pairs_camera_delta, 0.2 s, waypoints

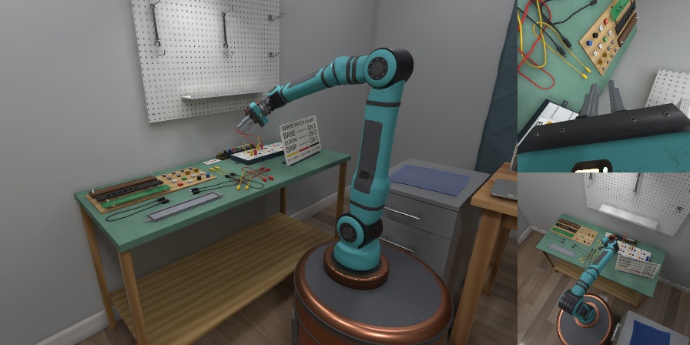R -80 -211 1416, -77 63 9, -58 -63 -51, 19. Base. Camera 1252, -2 -94 -34

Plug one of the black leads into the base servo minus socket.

position x=-22 y=+15 z=-34 rotation rx=+7.9 ry=-10.2 rz=-0.3 | base forward=+0 left=+0 turn_left=+0.0
